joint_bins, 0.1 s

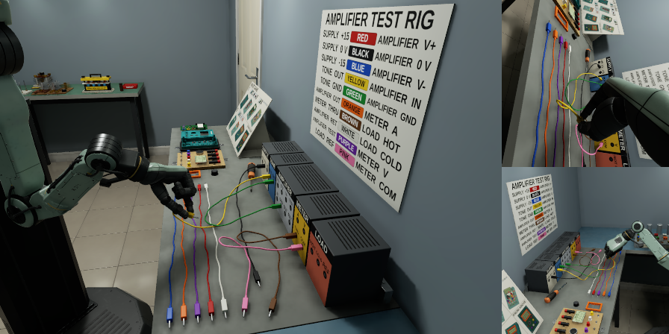R joints -14 -8 139 30 -89 -75, 446 196 97, 55 4 -83, 1 100 5, 0, tips 17 42 148, 22 67 150, 8 54 76, -14 52 67. Torso joints 571. Base. Camera 944 -334 576, -44 78 -44, 87 49 1

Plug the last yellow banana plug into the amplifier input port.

123 131 124 135 128 121 0 128 128 128 128 128 128 128 128 128 128 128 128 128 128 128 128
